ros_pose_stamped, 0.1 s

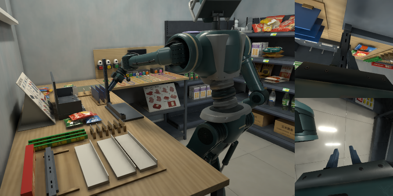R 241 -233 553, 45 19 -87, 88 9 47, 34. L 633 301 936, 13 66 -74, -98 18 -1, 20. Base. Camera -637 929 1274, 77 -57 -28, -61 -79 -4
right_pose: {position: {x: 0.2411, y: -0.2327, z: 0.5529}, orientation: {x: 0.636, y: 0.729, z: 0.225, w: 0.112}}
right_gripper: {position: 0.0335}
left_pose: {position: {x: 0.6333, y: 0.3012, z: 0.9355}, orientation: {x: -0.598, y: 0.716, z: 0.229, w: 0.279}}
left_gripper: {position: 0.0200}
base: {forward: 0.0000, left: 0.0000, turn_left: 0.000}

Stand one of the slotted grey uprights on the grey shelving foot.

right_pose: {position: {x: 0.2413, y: -0.2324, z: 0.5531}, orientation: {x: 0.636, y: 0.729, z: 0.224, w: 0.112}}
left_pose: {position: {x: 0.6333, y: 0.3036, z: 0.9290}, orientation: {x: -0.599, y: 0.718, z: 0.226, w: 0.272}}
left_gripper: {position: 0.0326}
